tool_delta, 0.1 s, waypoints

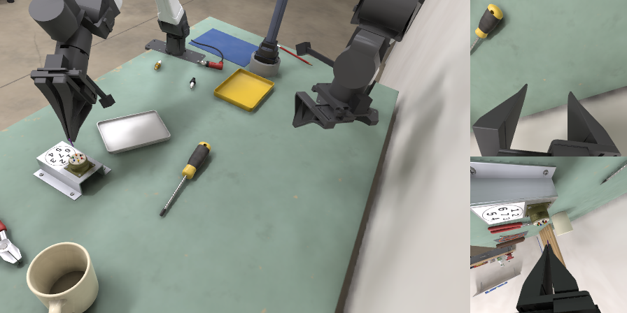R -239 442 436, 6 45 -89, 99 -16 -1, 3. L 220 389 502, -7 99 -8, 93 10 36, 75. Camera 555, 11 71 69, 99 -15 0

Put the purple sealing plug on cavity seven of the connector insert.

R515498509499498480498 L501500500500499501500
